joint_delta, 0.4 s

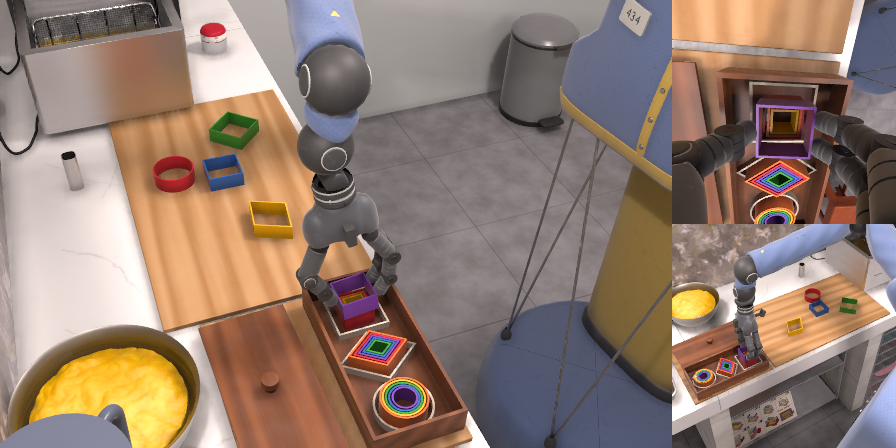R joints 104 19 -110 100 -67 17 -2, 722 30 84, -12 11 -99, -98 12 13, 54, tips 0 -38 176, 15 39 178, -15 39 178. Torso joints 641. Base. Camera 1139 752 958, -35 -66 -67, -88 47 0

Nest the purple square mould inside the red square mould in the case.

R505468485510480454536485t500504499i500497500m500497500 B500500500
